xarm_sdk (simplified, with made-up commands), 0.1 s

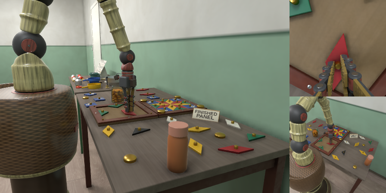R 445 164 48, 0 0 -100, 60 80 0, 12. Base. Camera 465 -935 371, 6 97 -23, 100 -6 0
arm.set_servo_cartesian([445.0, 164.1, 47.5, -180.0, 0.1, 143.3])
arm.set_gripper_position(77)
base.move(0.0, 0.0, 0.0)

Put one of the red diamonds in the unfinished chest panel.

arm.set_servo_cartesian([445.1, 164.3, 44.3, -179.8, 0.1, 143.3])
arm.set_gripper_position(142)
